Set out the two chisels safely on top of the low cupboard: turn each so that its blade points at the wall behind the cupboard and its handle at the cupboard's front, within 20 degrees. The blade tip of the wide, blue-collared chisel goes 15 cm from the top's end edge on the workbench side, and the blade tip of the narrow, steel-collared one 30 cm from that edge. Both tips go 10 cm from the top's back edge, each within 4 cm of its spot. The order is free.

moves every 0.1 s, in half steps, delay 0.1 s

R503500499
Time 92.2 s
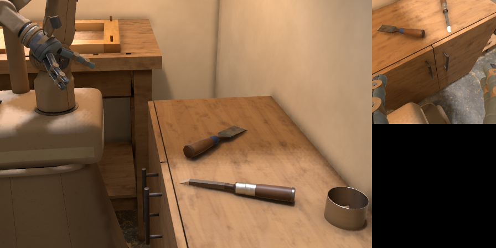C525 R438590506578558476467505406106t500437622i510562623m490562623e423538559

R503502499499498502500t500506500i500494500m500494500
R504502500498496504500t500512500i500489500m500489500
R507504499499488508500i500489500m500489500
R509506500495480515500t500510499i500490499m500490499
R513506499490470522500t500507499i500490499m500490499
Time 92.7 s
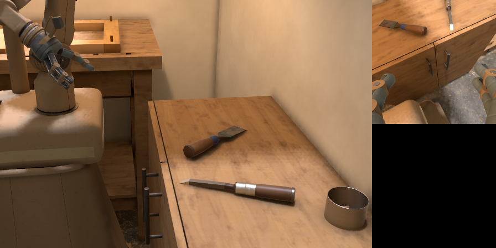C525 R439591506576562482476501403088t500449622i510550624m490550624e421538560

R520506500483460528500t500506500i500489500m500489500
R528504495477450531500t500505500i500488500m500488500
R538500489470442533500t500506500i500487500m500487500
R550494485465440530500t500507500i500488500m500488500
R564488485460438526500t500508500i500495500m500495500
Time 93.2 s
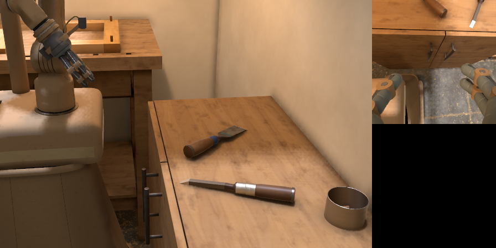C525 R447592505559581498526478406062t500457622i510534623m490534623e412537558

R579486489457438522500t500509500i500495500m500495500
R590486494456440515500t500509500
R599488503458442512500t500508500
R608492513463444510500t500507499i500492499m500492499
R616504526468448508500t500502500i500499500m500499500
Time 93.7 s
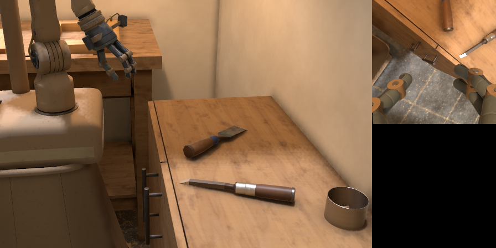C525 R471589505546589494575458449045t500469622i510528623m490528623e409535547

R619518533473454507500t500506499i500496499m500496499
R616532539481464509500t500500501i500503500m500503500
R611546541491476511500
R608560537503492512500
R603570533517508512500t500499500
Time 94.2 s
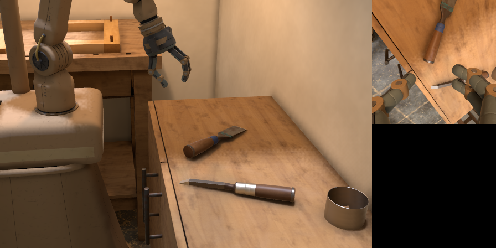C525 R502599515537593494590463478043t500471623i510528623m490528623e432539537

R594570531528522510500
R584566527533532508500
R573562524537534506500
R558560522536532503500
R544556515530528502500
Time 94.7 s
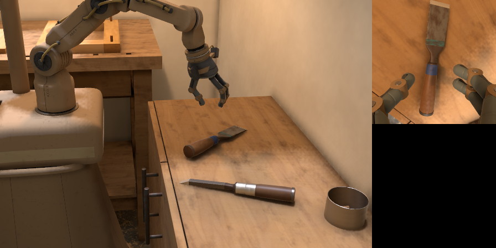C525 R523616524529595513583482447044t500470622i510529623m490529623e456557531

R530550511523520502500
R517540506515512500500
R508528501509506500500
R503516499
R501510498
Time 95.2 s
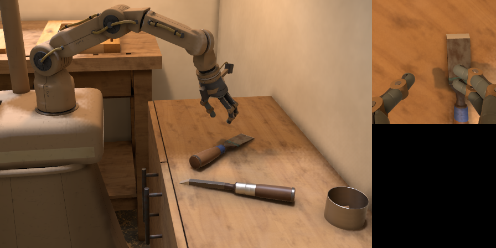C525 R528626526530593522577490437044t500470622i510529623m490529623e460564529

hold
hold
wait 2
R500500491497502501500
R501500483493502501500
R501500468485502500500
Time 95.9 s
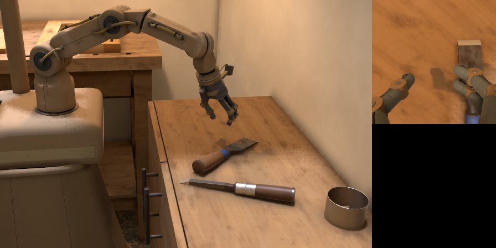C525 R527626525530593520577489437044t500470622i510529623m490529623e460565529

R502500452478504501500
R501500444473504501500
R502500442473506501500
R501502444473506501500
R503508449473506501500
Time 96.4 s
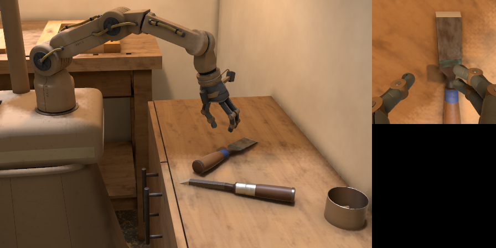C525 R528626511529596499574476437044t500470622i510529623m490529623e461566528

R506520461480504500500
R509530475489502500500t500503500i500498501m500498501
R508534486496502500500t500505500i500495501m500495501
R510534493i500495500m500495500
R509530495t500505500i500495500m500495500
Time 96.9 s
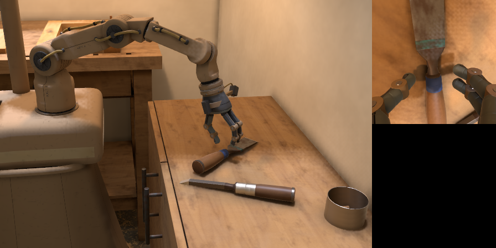C525 R529633503529595486573469439039t500473622i510526623m490526623e463572527

R506524496t500508498i500494499m500494499
R503516497t500502500i500498500m500498500
R503510499
hold
Rt500497501
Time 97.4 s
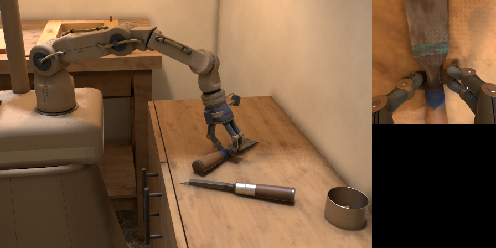C525 R530638502529595486573469439028t500479621i510522623m490522623e464575527

Rt500496501
hold
Rt500500501i500497500m500497500
R503506499t500502500
R502508496t500510497i500491498m500491498
Rt500520492i500484494m500484494
Rt500528485i500477490m500477490
Ri500479491m500478491
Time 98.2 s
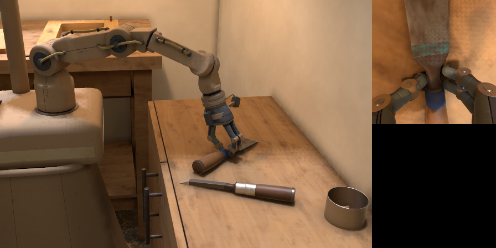C525 R530638502529595486573469439015t500486620i510515622m490516622e464575526

Rt500525486m500478491
R500496500
R497490501
R495472502i500480492m500477490
R492454503
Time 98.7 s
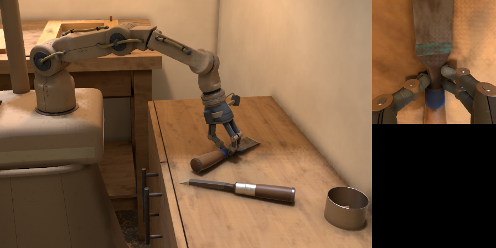C525 R530636502529595486573469439012t500488619i510515622m490515623e464573527

R489444504
R489446504
R494458504
R497474501t500522487i500479489m500477488
R498488499
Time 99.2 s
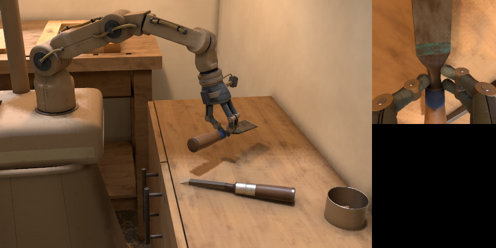C525 R528624503529595486573469439012t500488619i510514622m490515623e461567528

hold
hold
R500496509500504500500
R500494520500510500500
R500490539500518500500
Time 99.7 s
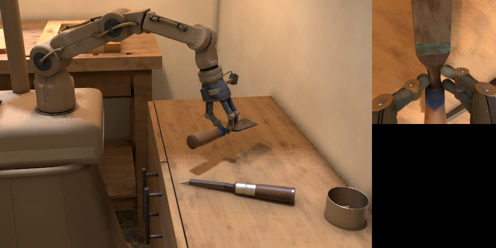C525 R528623505528595485571469436012t500488619i510514622m490515623e461565529

R500486559502528501500
R499484576503536499500
R497484586502540496500
R496486592501540494500
R497490595501538494500
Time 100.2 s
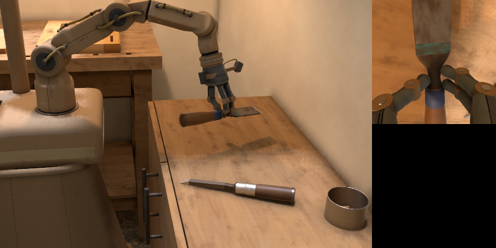C525 R528620526524594477545468417012t500488619i510514622m490515623e461561542

R495496599502534495500
R496502601503530493500
R496514601501524492500
R496528597501518492500
R496538582501512492500
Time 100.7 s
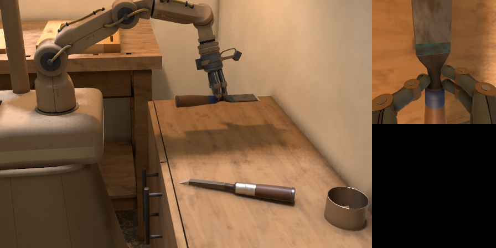C525 R527622554524593471520466408012t500488619i510514622m490515623e462566557

R496544562502508495500
R498544534502504496500
R501540513
R501534503
R501530498
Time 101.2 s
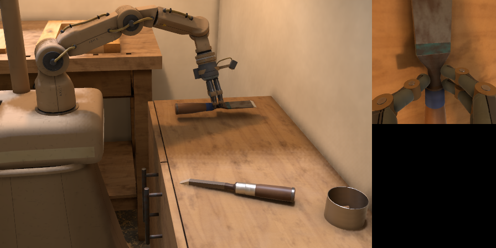C525 R526634563525592470516465408012t500488619i510514622m490515623e463571562

R499522497
R499516497
R498508499t500522488
R501506498t500517492i500483492m500482492
Rt500506498i500494498m500494498
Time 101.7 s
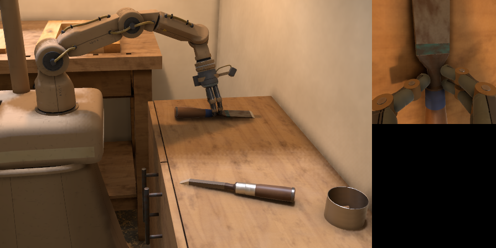C525 R526638563526592470516465408012t500488619i510514622m490515622e463572562

Rt500499500i500501500m500501500
R501504498t500499500i500502500m500501500
Rt500499499i500503500m500502500
Rt500498500i500503501m500502500
Rt500496500i500505501m500504500
Rt500496500i500506501
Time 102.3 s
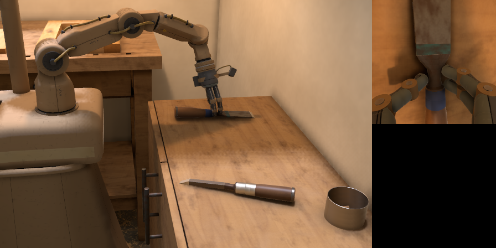C525 R526638563525592470516465407018t500485620i510517622m490518623e463573562

Rm500502500
Rt500497500i500502500
hold
Ri500499500
Rt500498501
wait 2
R500492500t500489503i500506500m500506500
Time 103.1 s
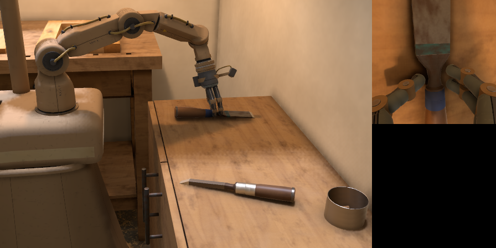C525 R526638563525592470516466407024t500483619i510520623m490521623e463573562

R499480502t500484503i500508500m500508500
R497460501t500488502
R497446501t500495500
R501444494503500499500
R506446481507502499500t500501500
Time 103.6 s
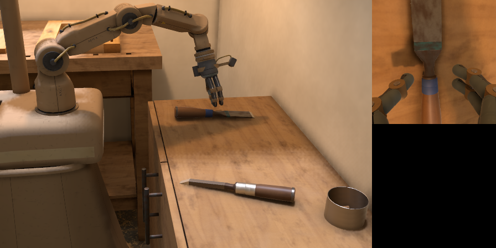C525 R526627563526592471516466407044t500470622i510528623m490528623e461568562

R518454455514502493500
R525462430520504489500
R529464406523506484500
R528464390521508479500
R519468379517512477500
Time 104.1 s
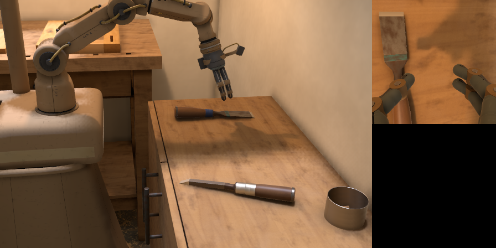C525 R532616543536592486508482402044t500470622i510528623m490528623e459559547

R509474372512514479500
R497484369506516483500
R488496370499516487500
R478506372496516489500
R474514372495518491500
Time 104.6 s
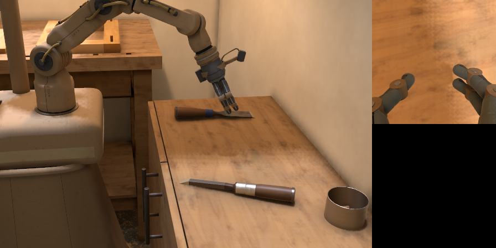C525 R531613508548586485492487401044t500470622i510528623m490528623e453554532

R469518374494518493500
R468522376494516495500
R473526380494516495500
R477530389494516495500
R484532409494514495500
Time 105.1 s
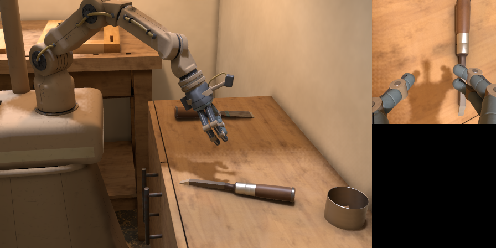C525 R523619475551582474477485404044t500470622i510528623m490528623e451558518

R491532432494510495500
R498528460496506498500
R505522480498504499500
R506514492
R504508500
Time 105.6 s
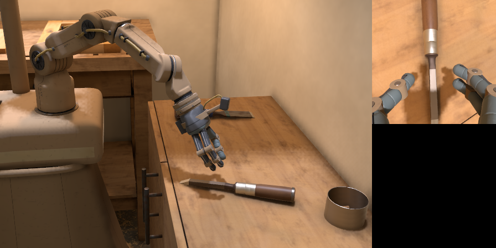C525 R522625465551580470471483406044t500470622i510528623m490528623e452565513

hold
hold
R501500498
hold
hold
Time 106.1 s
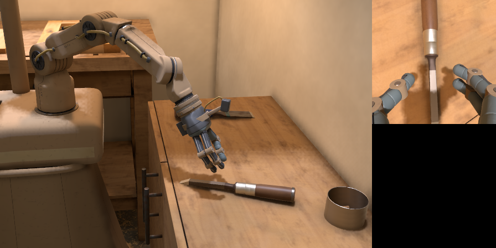C525 R522625465551580469471483406044t500470622i510528623m490528623e452565513

R503508499
R506516496500498500500t500502500i500498500m500498500
R511526494t500505500i500495500m500495500
R515534491500498500500
R517540490t500505500i500495500m500495500
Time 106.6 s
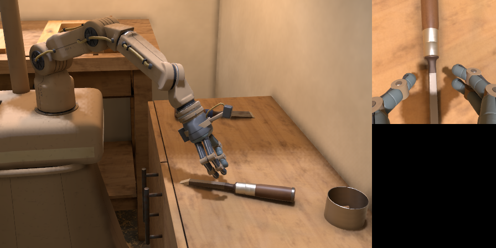C525 R524631464551580470472483405037t500474622i510525623m490525623e454570512

R517538490500498500500t500505500i500495500m500495500
R514532493t500505500
R510526493
R506516496t500513496i500490497m500490497
R505508498t500502500i500498500m500498500
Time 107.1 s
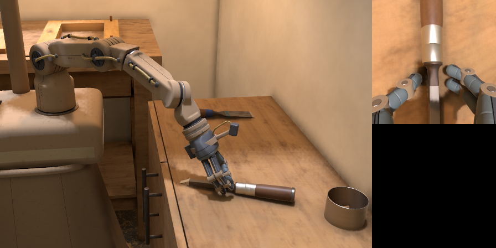C525 R527638462552580471473483405024t500481622i510519623m490520623e457580510

R503504499t500509497i500493498m500493498
Rt500495502i500504502m500503502
Rt500494502i500503501m500503501
hold
Rt500499502i500498501m500499501
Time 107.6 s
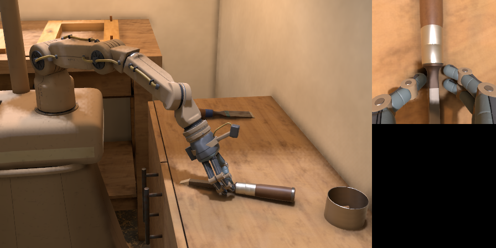C525 R527639461552580471473483405021t500483621i510518623m490518623e457581510

Rt500504499i500496499m500496499
R502504501t500516494i500486496m500486496
Rt500527485i500478490m500478490
R502502501t500522488i500482492m500481492
Rt500514494i500486495m500489497
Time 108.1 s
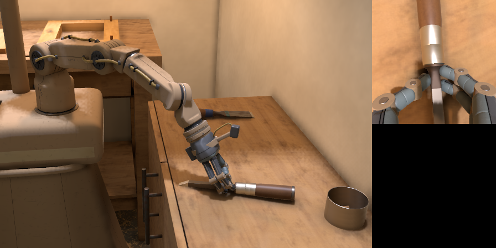C525 R528639461552580471473483405007t500491619i510513622m490512621e457581510

Rt500507498i500492498m500494499
Rt500509497i500490497m500492498
Rt500518490i500482492m500485494
Rt500524485i500478489m500480491
R499496502
